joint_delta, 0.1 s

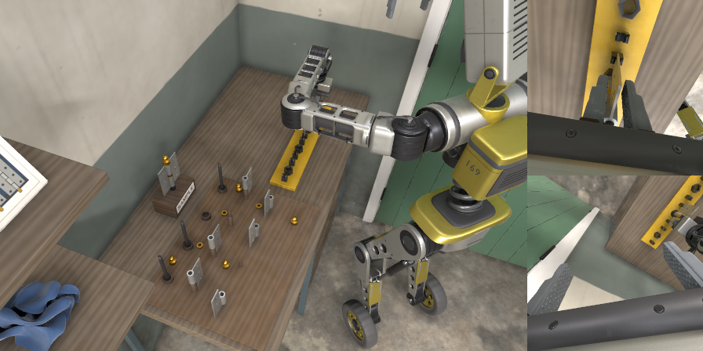R joints 151 -1 -126 60 -23 101 -134, 404 -5 477, 0 0 -100, 0 100 0, 110. L joints 81 41 -85 86 -96 89 -1, 502 216 110, 0 0 -100, -71 -70 0, 19. Torso joints 426. Base. Camera -488 846 1082, 59 -26 -76, -40 -92 0

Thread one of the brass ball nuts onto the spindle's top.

R500500500501500500500500 L533505517509523540503500 B500500500
